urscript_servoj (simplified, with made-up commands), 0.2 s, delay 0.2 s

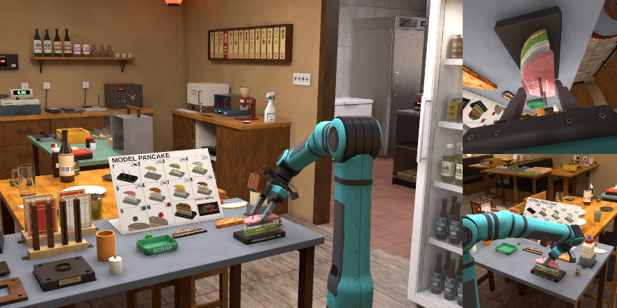R joints 15 -3 116 35 83 -120, 568 0 83, -6 61 -79, -99 -10 -1, 55. Base. Camera -963 861 645, 88 -43 -19, -44 -90 1
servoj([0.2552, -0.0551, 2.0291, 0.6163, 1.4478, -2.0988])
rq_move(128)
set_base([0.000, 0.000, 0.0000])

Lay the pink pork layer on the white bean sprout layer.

servoj([0.2550, -0.0495, 2.0436, 0.6197, 1.4313, -2.1108])
rq_move(151)
set_base([0.000, 0.000, 0.0001])
